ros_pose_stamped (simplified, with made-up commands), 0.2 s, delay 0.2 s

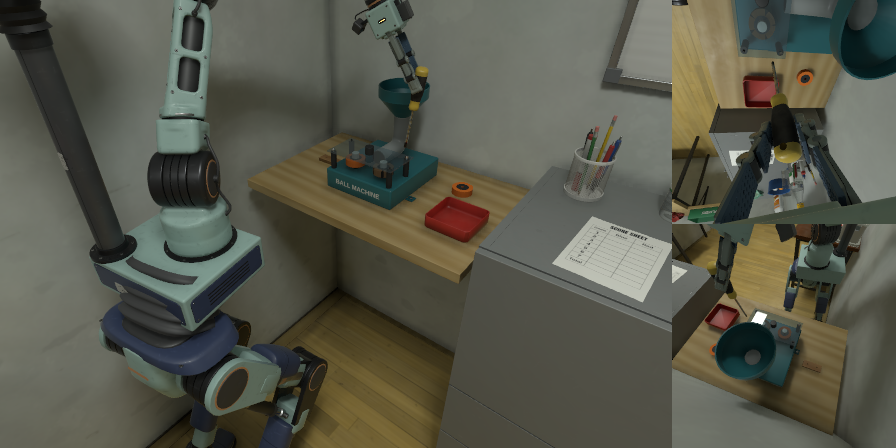R 521 -262 1121, 7 -48 -88, 99 16 -1, 32. Base. Camera -452 -622 1425, 70 43 -57, 50 -86 -2
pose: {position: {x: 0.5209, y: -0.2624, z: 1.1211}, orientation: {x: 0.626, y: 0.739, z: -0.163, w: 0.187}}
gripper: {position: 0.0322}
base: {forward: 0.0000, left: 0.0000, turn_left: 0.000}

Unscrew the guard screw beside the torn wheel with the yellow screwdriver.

pose: {position: {x: 0.5367, y: -0.2404, z: 1.1131}, orientation: {x: 0.743, y: 0.592, z: -0.244, w: 0.194}}
gripper: {position: 0.0000}
